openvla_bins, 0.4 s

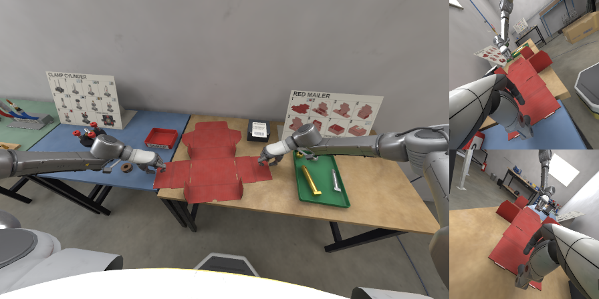R 203 76 770, -18 64 74, -98 -5 -19, 13, tips 16 30 122, 18 71 124, 7 47 80, -11 43 71. L -314 107 744, 18 62 77, -98 18 9, 13, tips 16 -30 122, 18 -71 123, 7 -47 80, -11 -44 71. Base. Head 6 50. Camera 669, 0 -64 -77

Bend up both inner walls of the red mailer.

130 129 128 128 128 128 32 128 127 128 128 129 128 128 128 128 128 128 128 126 130 128 128 128 128 32 128 128 128 128 128 128 128 128 128 128 128 128 128 128 128 128 128
